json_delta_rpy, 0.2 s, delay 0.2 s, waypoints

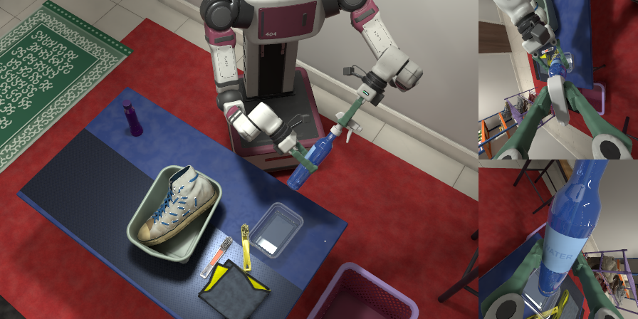R 536 0 241, 58 61 -53, 78 -23 59, 41. L 473 101 359, 36 -61 -71, -60 43 -68, 20. Camera 1237 -305 1570, -49 6 -87, 16 99 -2

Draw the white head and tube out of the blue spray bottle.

{"right": {"position": {"x": 0.5, "y": -1.5, "z": -1.1}, "rotation": {"roll": 0.8, "pitch": 0.2, "yaw": -0.3}, "grip": 0.33}, "left": {"position": {"x": -1.7, "y": 2.0, "z": 3.7}, "rotation": {"roll": 0.2, "pitch": -0.5, "yaw": -0.7}, "grip": 0.01}}
